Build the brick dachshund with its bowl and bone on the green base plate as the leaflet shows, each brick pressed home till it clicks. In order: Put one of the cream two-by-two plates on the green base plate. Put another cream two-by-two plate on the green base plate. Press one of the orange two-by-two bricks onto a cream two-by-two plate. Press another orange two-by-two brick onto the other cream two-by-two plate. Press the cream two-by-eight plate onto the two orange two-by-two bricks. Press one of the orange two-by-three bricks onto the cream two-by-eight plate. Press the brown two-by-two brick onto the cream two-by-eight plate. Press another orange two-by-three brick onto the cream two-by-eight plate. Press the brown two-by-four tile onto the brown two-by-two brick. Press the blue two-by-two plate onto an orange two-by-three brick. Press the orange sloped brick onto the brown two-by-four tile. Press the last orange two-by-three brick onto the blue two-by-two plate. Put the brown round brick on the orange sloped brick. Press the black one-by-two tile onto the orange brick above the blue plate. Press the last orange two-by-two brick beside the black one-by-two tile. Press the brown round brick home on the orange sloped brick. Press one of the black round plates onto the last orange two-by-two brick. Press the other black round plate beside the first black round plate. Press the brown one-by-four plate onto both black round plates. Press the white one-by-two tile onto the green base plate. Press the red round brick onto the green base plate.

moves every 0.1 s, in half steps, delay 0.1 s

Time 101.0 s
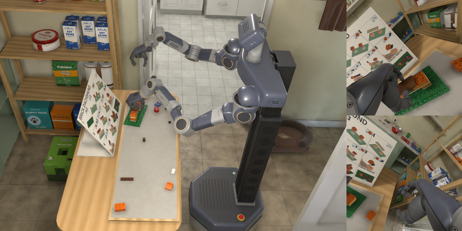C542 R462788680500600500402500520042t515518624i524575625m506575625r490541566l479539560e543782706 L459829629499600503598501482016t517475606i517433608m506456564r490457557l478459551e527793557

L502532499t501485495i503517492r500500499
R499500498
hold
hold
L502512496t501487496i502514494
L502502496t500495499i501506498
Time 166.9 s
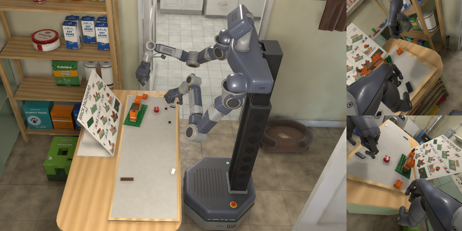C542 R470830689500600500466500406019t517523606i517571607m506543575r490540566l479539560e546805724 L514837650500600500596500472023t516480606i517427607m506457574r490460566l479461559e544822573

hold
hold
L502512499
L500524500
L500528500
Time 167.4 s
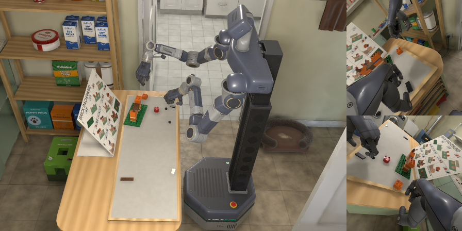C542 R470830689500600500466500406019t517523606i517571607m506543575r490540566l479539560e546805724 L514839650500600500596500472023t516480606i517427607m506457574r490460566l479461559e545822572

L502526499
L501520497
L502512499
hold
hold
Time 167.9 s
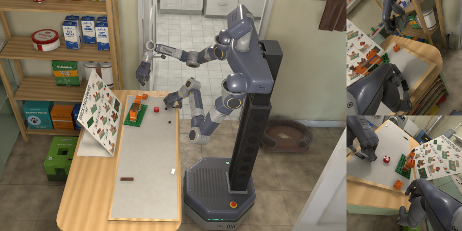C542 R470830689500600500466500406019t517523606i517571607m506543575r490540566l479539560e546805724 L513844650500600500596500472023t516480606i517427607m506457574r490460566l479461559e548824570

hold
Lt501495500i500505500
hold
Li501505500
Lt501498500i501505500
Lt500498500i500505500
Lt500501500i500501500
